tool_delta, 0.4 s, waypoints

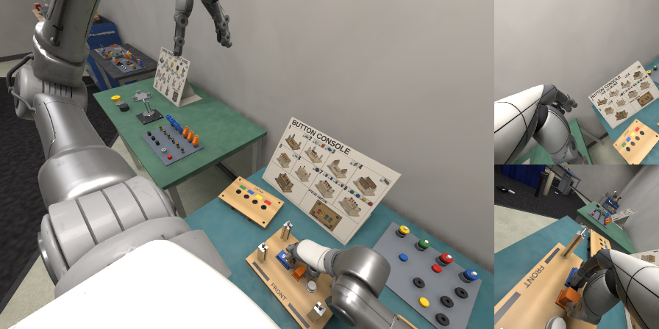R 157 657 224, 0 100 0, -65 0 76, 32, tips 15 28 134, 25 73 135, 7 81 137, -11 44 71. L -98 137 524, 0 100 0, -77 0 -64, 104, tips 9 10 133, 25 -112 135, 7 -113 135, -11 -113 131. Base. Head 50 44. Camera 1516, 0 70 71, 100 0 0

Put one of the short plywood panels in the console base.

R499500479500500500496t499500500i500500500m500492498r500500499 L500500500 B500500500
